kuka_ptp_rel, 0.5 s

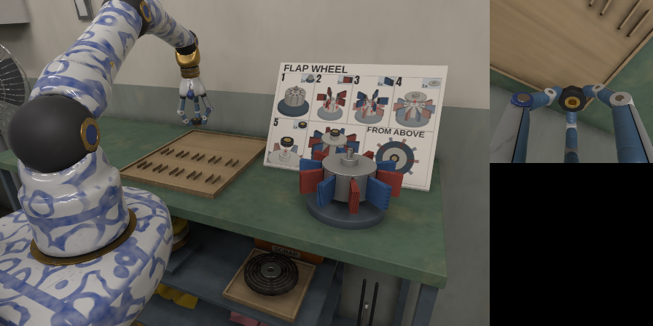R joints -22 58 -9 54 7 65 -76, 667 195 77, 8 1 -100, -1 100 1, 37, tips 0 -24 146, 24 14 146, -23 14 146. Torso joints 501. Base. Camera -208 -443 411, 80 42 -43, 45 -89 -5

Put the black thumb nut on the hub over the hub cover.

PTP_REL {A1 9.54, A2 -20.47, A3 -0.49, A4 22.68, A5 -0.95, A6 -1.66, A7 -20.31}
GRIP(21.5)
SET_thumb({thumb_x 0.0, thumb_y 2.7, thumb_z -1.1})
SET_index({index_x -3.6, index_y -2.1, index_z -1.8})
SET_middle({middle_x 4.7, middle_y -1.9, middle_z -1.7})
